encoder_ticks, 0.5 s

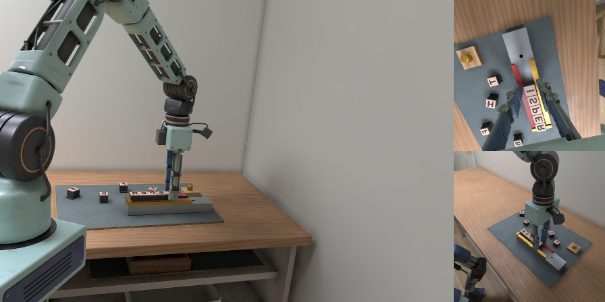R joints 1 34 -15 100 11 47 34, 523 -109 68, 0 -1 -100, -82 -58 0, 34. Torso joints 346. Camera -541 -471 482, 95 20 -25, 23 -96 12
2058,2435,1878,3188,2172,2584,2436,34,346

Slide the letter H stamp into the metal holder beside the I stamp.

2056,2414,1887,3159,2152,2634,2399,34,346
